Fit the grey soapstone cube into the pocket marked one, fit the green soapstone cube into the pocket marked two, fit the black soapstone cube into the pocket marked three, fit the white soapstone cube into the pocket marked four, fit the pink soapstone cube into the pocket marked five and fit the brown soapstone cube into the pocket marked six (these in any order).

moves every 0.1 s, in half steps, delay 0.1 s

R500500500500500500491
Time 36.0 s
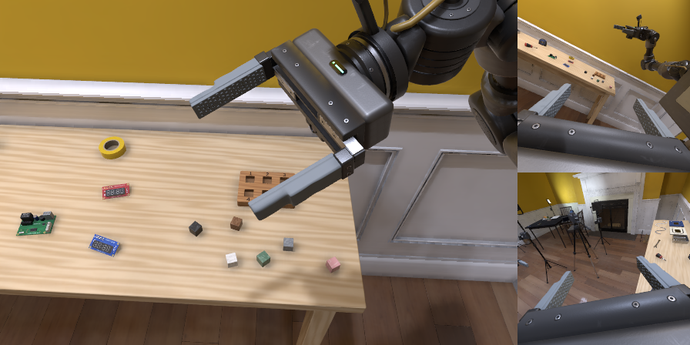C550 R490555301415529457453491588110e589579347 L493600166499507600597478503110e538625064

R504514507499502498500
R510538518500506494482
R516566529501512489500
R519586540500516487492e522560489
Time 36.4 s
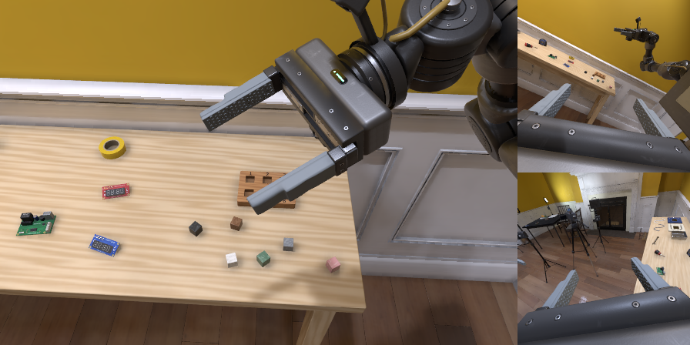C550 R492560303414531459455492589092e588583347 L493600166499507600597478503110e538625064

R523598545501516485500e542556488
R526602546501518485491e557544488
R526602546501518485500e565536487
R526604546501518483491e572526487
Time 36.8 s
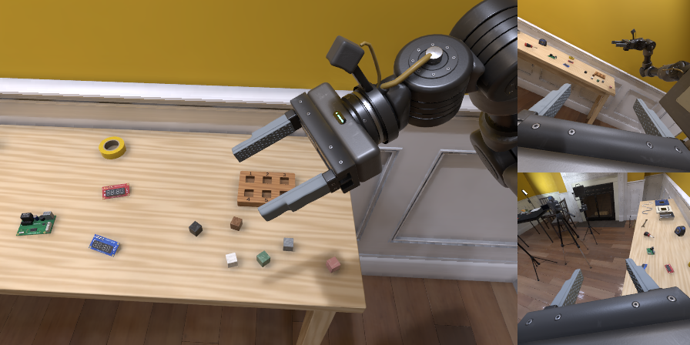C550 R496579312413540469465496594075e595594344 L493600166499507600597478503110e538625064

R526604548501518483500e562528484
R526604548501518485492e550536480
R526602546501518485500e548530480
R526604546501520483491e551522481
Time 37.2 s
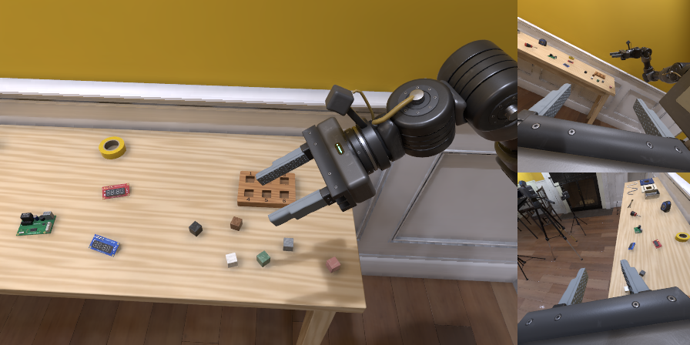C550 R501600322415549480476498597058e608601341 L493600166499507600597478503110e538625064

R526604546501520483500e544520481
R527604544501518485491e537528478
R526606542501518485500e527538474
R524606543501518485500e522536476
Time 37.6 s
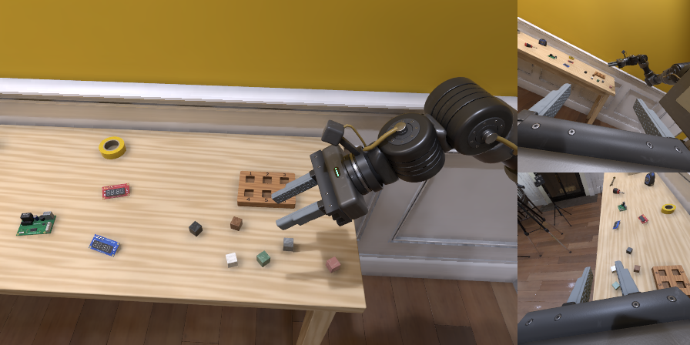C550 R507621331419558491489500599040e617606337 L493600166499507600597478503110e538625064

R524606541501518483500
R522606537501518483500
R517594526500516487500
R511580515501514489500
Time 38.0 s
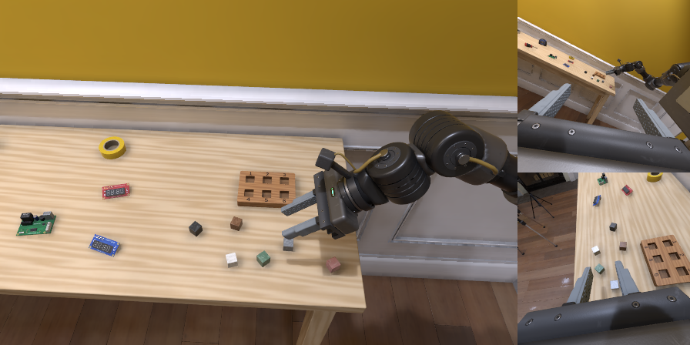C550 R511643339426567501501500600040e620613332 L493600166499507600597478503110e538625064

R504552507502510493500
R501526502
hold
hold
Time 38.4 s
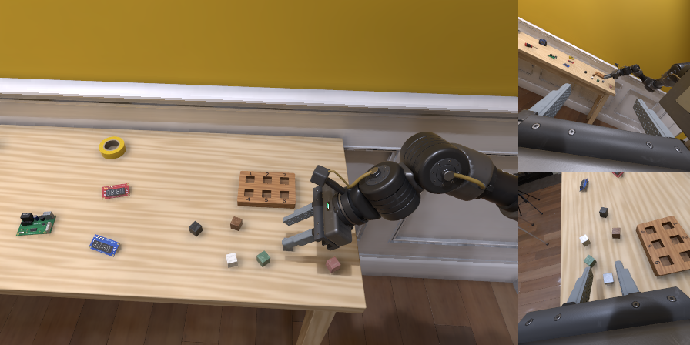C550 R512652340429570505507500600040e621617329 L493600166499507600597478503110e538625064

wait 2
R503512501
R503526501499502498500
R503534501
R501532502500502500500
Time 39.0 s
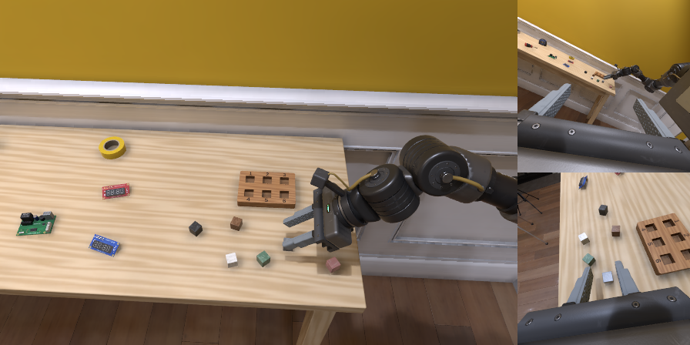C550 R512655340429570505507500600040e621618329 L493600166499507600597478503110e538625064

R501530502
R501524502
R502514499
hold
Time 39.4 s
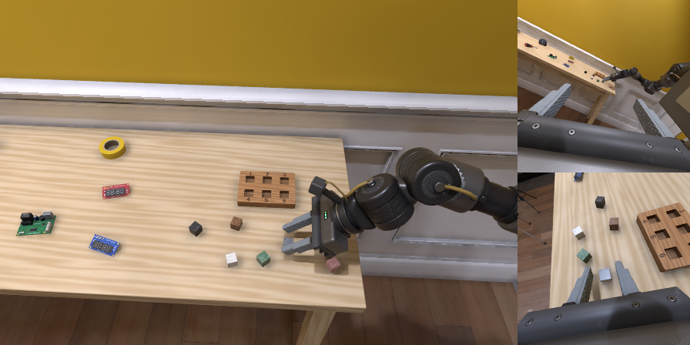C550 R512660341429570506508500600040e621622326 L493600166499507600597478503110e538625064

hold
R500500500500502500460
hold
hold
hold
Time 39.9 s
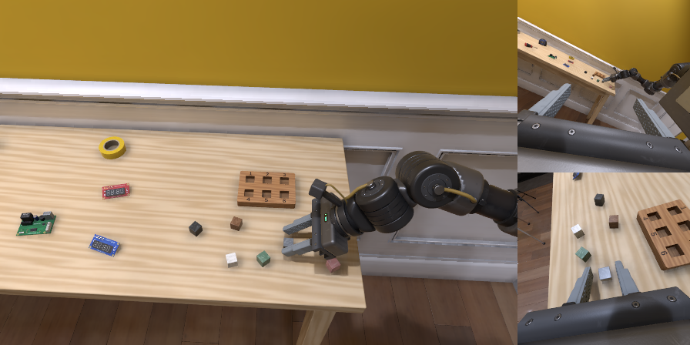C550 R512661341429570507509500600039e622622326 L493600166499507600597478503110e538625064

hold
hold
hold
hold
R500472500
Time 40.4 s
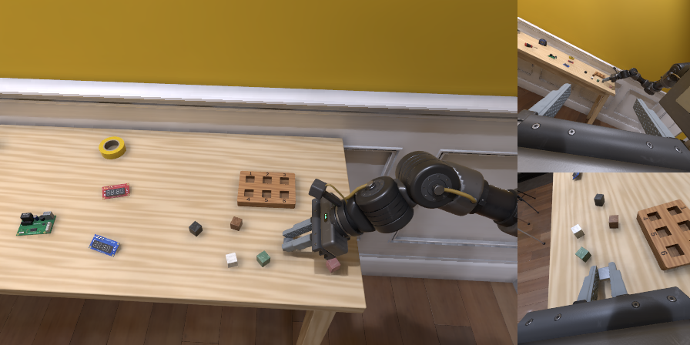C550 R512661341429570507509500600019e622622326 L493600166499507600597478503110e538625064

R497444505500498500500
R487430523
R476438548
R461460576498498501500
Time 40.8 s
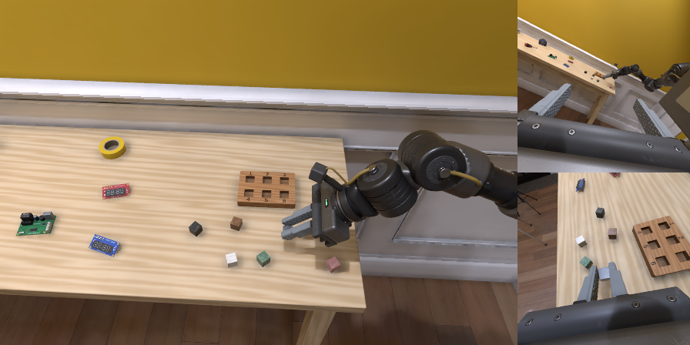C550 R511651344429570506508500600019e620616330 L493600166499507600597478503110e538625064

R452484593
R451498600500498500500
R449500603502498499500
R451500600502498499500
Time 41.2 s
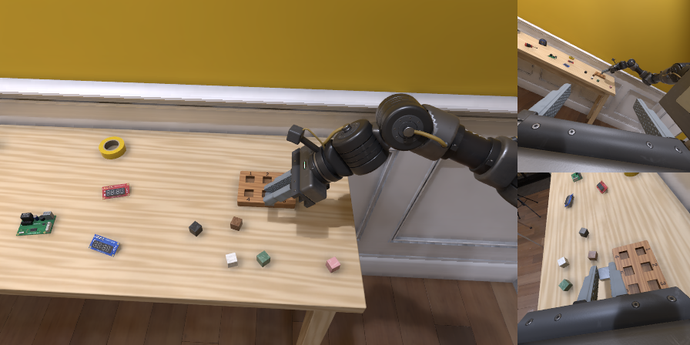C550 R501648362429570504506501600019e610607338 L493600167499507600597478503110e538625064

R453504595e424452525
R464520577
R474534557503500501500
R488540529
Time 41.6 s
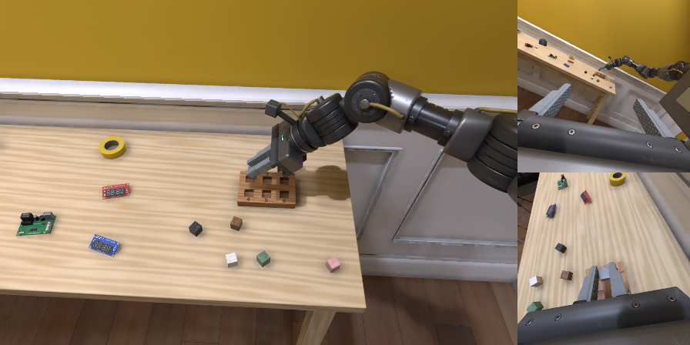C550 R493650379429570503505501600019e595597343 L493600166499507600597478503110e539625064

R495532510
R500520500
hold
hold
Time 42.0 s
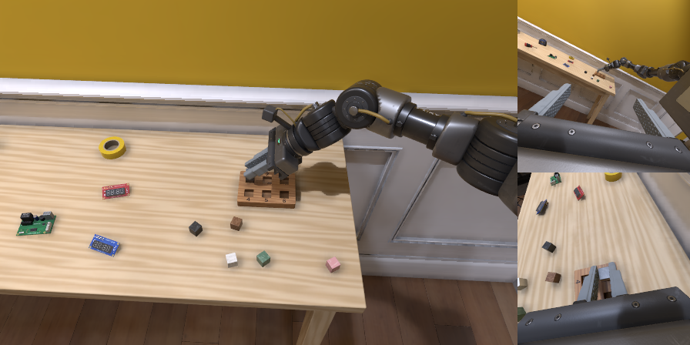C550 R492655382429570504505500600019e591599343 L493600167499507600597478503110e538625064

hold
R499504498
R501508497
R501510497
R499508498
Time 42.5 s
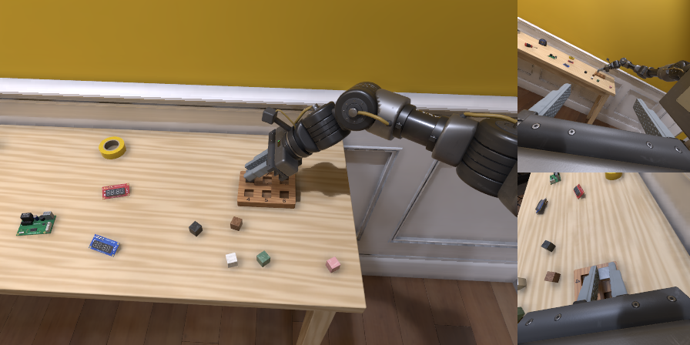C550 R492656382429570504505500600019e591599343 L493600166499507600597478503110e539625064

R500508500
R500510500
R500512500
R500510500
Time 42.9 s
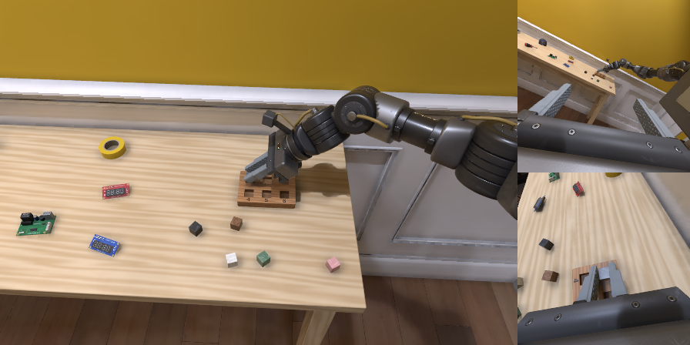C550 R492658382429570504505500600019e591600342 L493600166499507600597478503110e539625064

hold
hold
R500502500499500498510
hold
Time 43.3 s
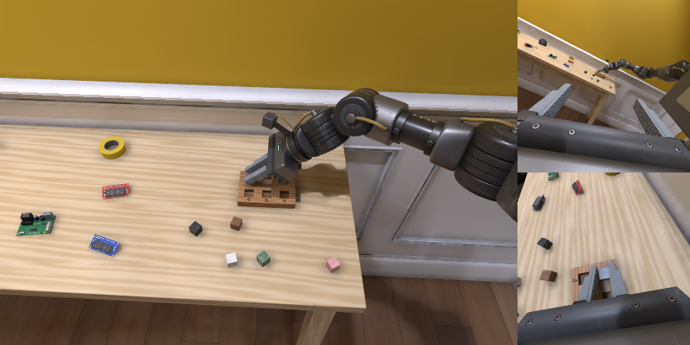C550 R492659382429570504505500600019e590601342 L493600166499507600597478503110e539625064

hold
hold
hold
hold
R499476496501498502511
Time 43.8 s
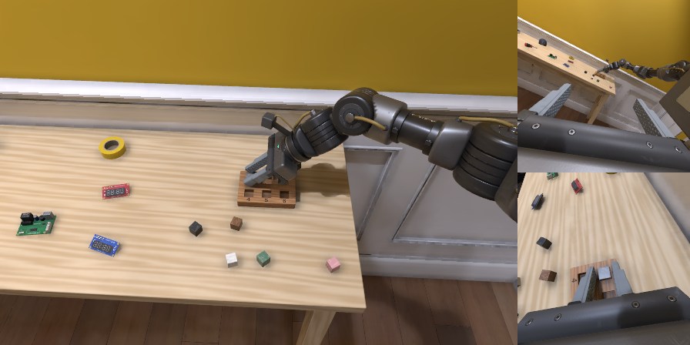C550 R492660382429571504505500600029e590601342 L493600166499507600597478503110e539625064

R498454488501494502500
R495450458500490500500
R490462423500486500500
R484480398500482500500e520514496
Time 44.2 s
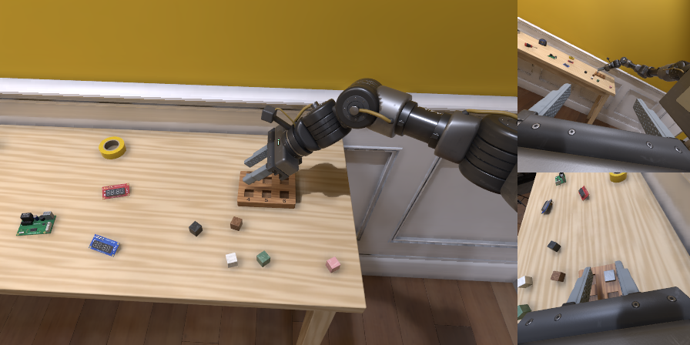C550 R491653378429570501501500600040e592597343 L493600167499507600597478503110e538625064

R482492386498480501500e514526491
R481500384498480501500e507528489
R481500384498480501500
R483502382500480500500
